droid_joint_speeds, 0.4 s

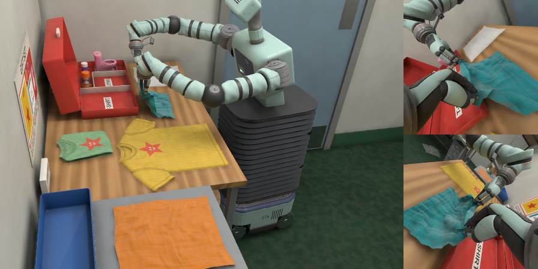R joints 94 63 -61 83 138 -82 -18, 606 -153 906, 0 0 -100, 17 99 0, 0, tips 13 35 103, 17 46 105, 4 44 104. L joints 94 31 -46 65 124 -95 -13, 619 -10 888, -1 0 -100, 1 100 0, 0, tips 13 -35 103, 18 -48 105, 4 -47 105. Torso joints 121. Base. Camera 985 1469 1671, -34 -77 -55, -93 36 7

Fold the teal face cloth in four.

[-0.03, 0.05, 0.01, 0.12, -0.03, 0.05, 0.03, 1.00, 0.000, 0.000, 0.000, 0.000, 0.000, 0.000, 0.000, 0.000, 0.000, -0.04, 0.05, -0.01, 0.16, -0.01, 0.03, 0.08, 0.99, 0.000, 0.000, 0.000, 0.000, 0.000, 0.000, 0.000, 0.000, 0.000, 0.000, 0.000, 0.000, 0.000]
